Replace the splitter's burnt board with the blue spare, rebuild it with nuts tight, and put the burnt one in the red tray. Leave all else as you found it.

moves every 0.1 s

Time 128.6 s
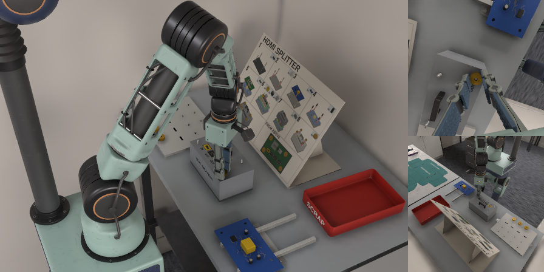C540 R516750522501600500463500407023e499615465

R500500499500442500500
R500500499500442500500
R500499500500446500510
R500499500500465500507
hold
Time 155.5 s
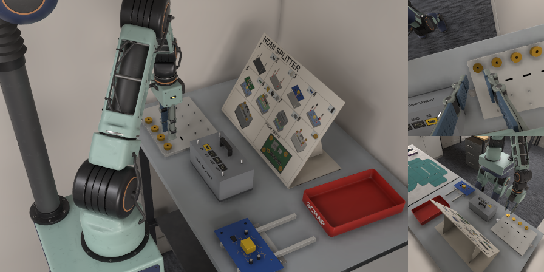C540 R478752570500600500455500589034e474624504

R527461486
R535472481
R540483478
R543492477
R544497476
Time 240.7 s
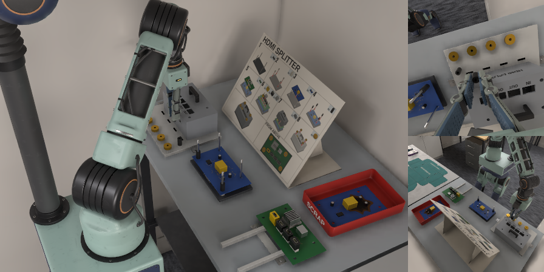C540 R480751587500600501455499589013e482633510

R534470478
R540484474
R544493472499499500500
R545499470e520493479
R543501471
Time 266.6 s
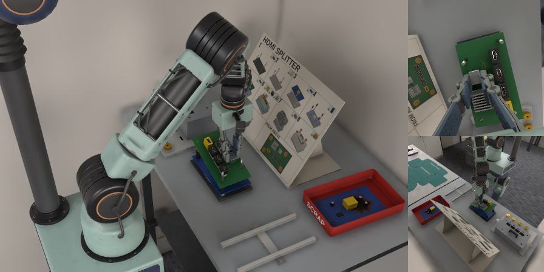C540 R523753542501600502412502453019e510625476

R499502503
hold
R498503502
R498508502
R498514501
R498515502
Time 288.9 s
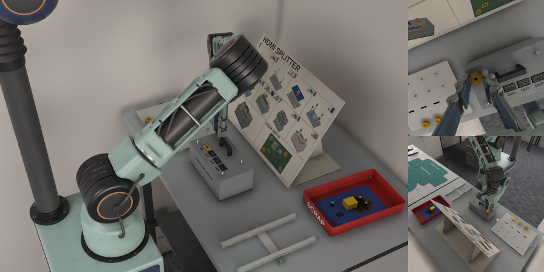C540 R515748564500600500544500410025e521643484

R500501500500444500500
R500501499501449500500
R499500500501468499500
R499499500500489500500
hold
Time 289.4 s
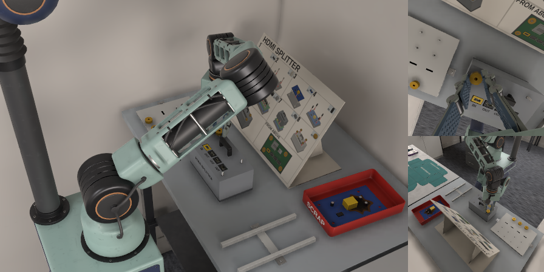C540 R515748564500600501592500461025e526648482

R500500500500500500500
R500501500
R500503500
R500505500500504500500
R499504500500525500500e497498503
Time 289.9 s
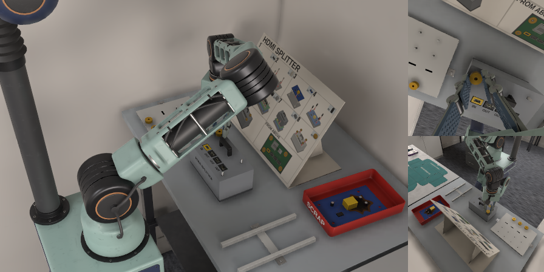C540 R515749564500600501591500459025e526648482

R499502500500547501500
R499502500500558501500
R499502500499560501500
R499502500499560501500e487487507
R499502500500560501500
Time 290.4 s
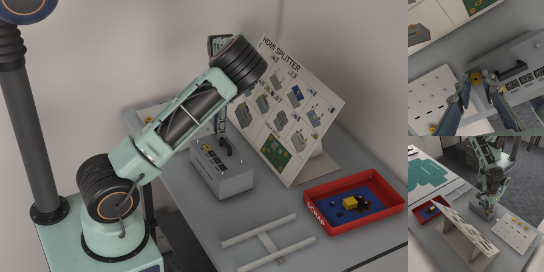C540 R515749564500600501524501403024e520641485

R499502500500559501500
R499502500499559501500
R499502501499559501500
R498502500500560501500e485490508
R499502500500561501500
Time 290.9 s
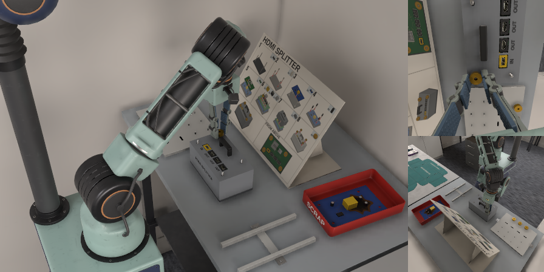C540 R515749564500600501416501446024e511634489

R499502500499559501500
R498502501499560501500
R498502500500559501500
R498502500500560501500
R499502500500560501500e485495508
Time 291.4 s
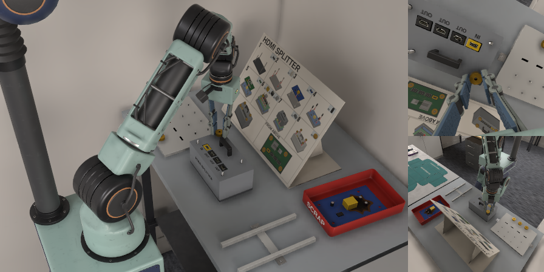C540 R515750564500600501414500552024e501629493

R498502501500560501500
R498502501500559501500
R498502501500559501500
R499502501500560501500
R499502501500560501500
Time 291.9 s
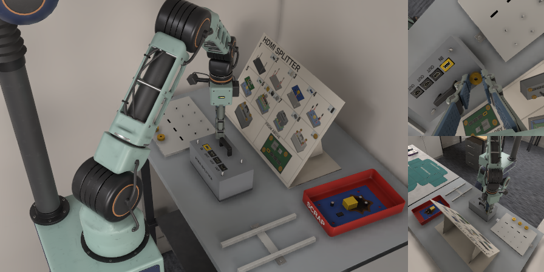C540 R515750564500600500498500600024e492627498

R499502501500560501500
R499502501500560500500e486498507
R499502501500556500510
R499502501500535500507
hold
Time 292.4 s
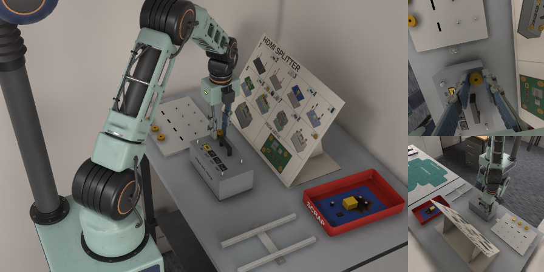C540 R515750564500600500586500551028e485626501

R500500500500502500500
hold
R500500500
hold
hold
R500500500500475500500
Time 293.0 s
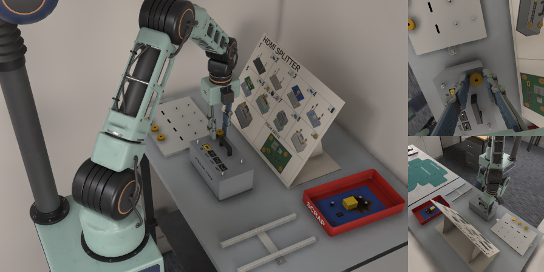C540 R515750564500600500588500547031e485626502

R500500500500450500500
R500500500500441500500
R500500500501440499500
R500500500501441499500
R500499500500442500500
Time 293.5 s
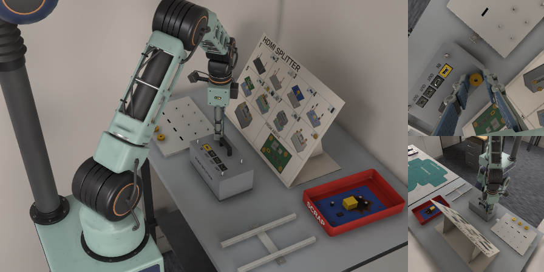C540 R515750564500600501515499599031e492627497

R500500500499441500500
R500500501500441499500e519506491
R499500500500441500500
R500500499500442500500
R500500500500441500500
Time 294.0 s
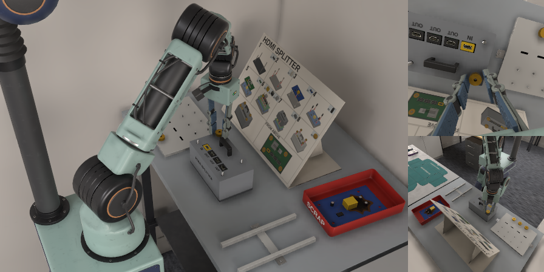C540 R515750564500600500411500547031e502630493

R499500500500441499500
R500499500501441499500
R500500500500441500500e520511491
R501500499500441500500
R501500500500441499500
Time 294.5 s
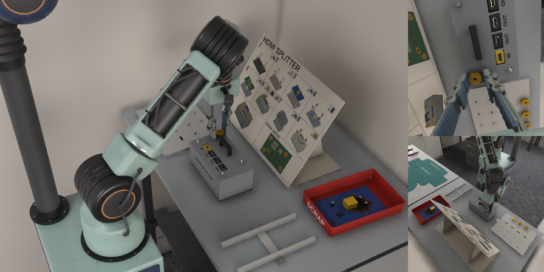C540 R515750564500600501420500440031e512635488

R499500500500441499500
R499500500500441499500
R501500500500442500500e517516492
R501500499500440500500
R501500500500441499500
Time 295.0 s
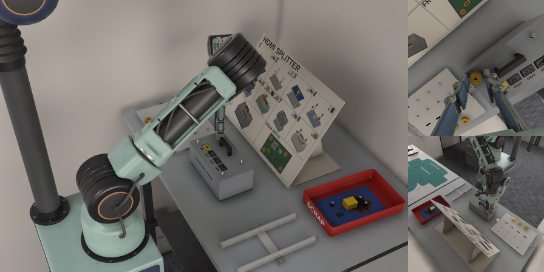C540 R515750564500600501519501402031e521642484

R500500500500441499500
R500500500500442499500e515517494
R501500500500446500488
R500500500500466500500
hold
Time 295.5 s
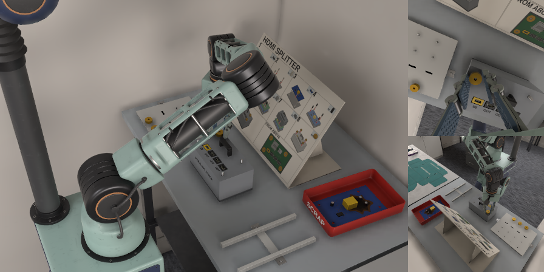C540 R515749564500600500590500457028e527650482

hold
R500500500500500500500
R500500500500500500493
R500500500500504500504
R500500500500525500500
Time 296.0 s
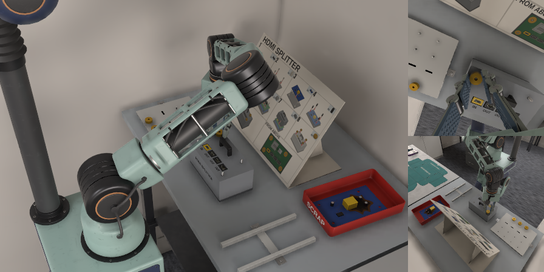C540 R515749564500600501589500455025e527649482

R499500500500547501500
R499500500500557501500
R499500500500559501500e488486505
R499500500500560501500
R499500500500559501500
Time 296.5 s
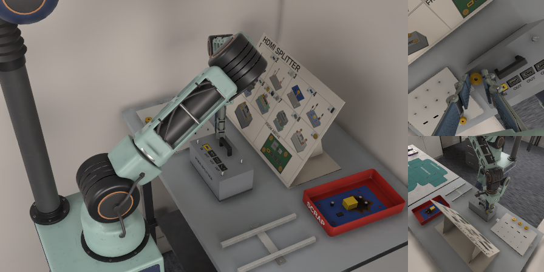C540 R515749564500600501502501400025e520641485

R499500500500559501500
R499500500500559501500e485488507
R499500500499558501500
R499500501499559501500
R499500501499559501500
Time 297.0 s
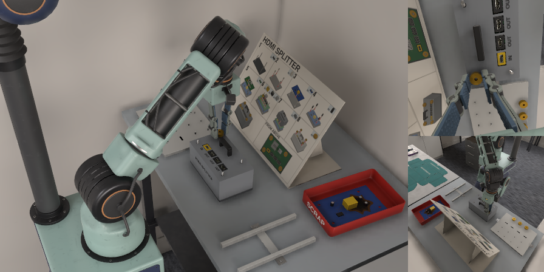C540 R515749564500600501410500455025e511634489

R499500501500559501500e485491508
R499500501500559501500
R499500501500559501500
R499500501500559501500
R499500501500558501500
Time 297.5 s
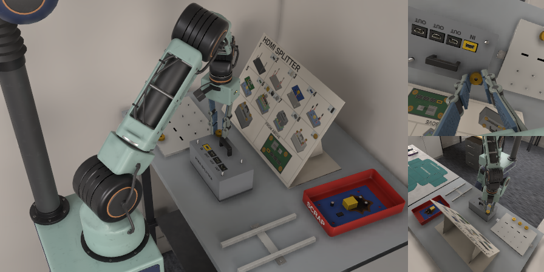C540 R515749564500600501415500552025e501629493

R499500501500559501500e486496507
R500500501500558501500
R500500501500559501500
R500500501500559500500
R500500501500560500500
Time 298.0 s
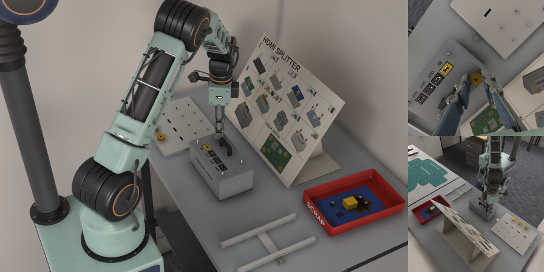C540 R515749564500600500522500598025e493627497

R500500501500559500500
R500500500500558500500
R500500500500554500510
R500500500500534500506
R501500500500512500500
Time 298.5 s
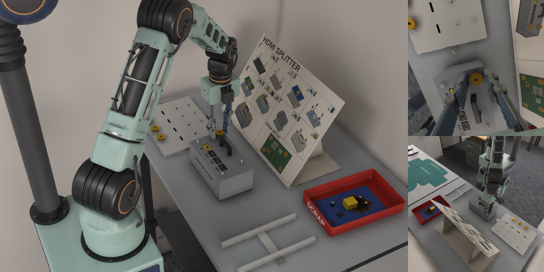C540 R515749564500600501588499548035e484626501

hold
hold
hold
R500501500500475500500e511501495
R499501500500450500500
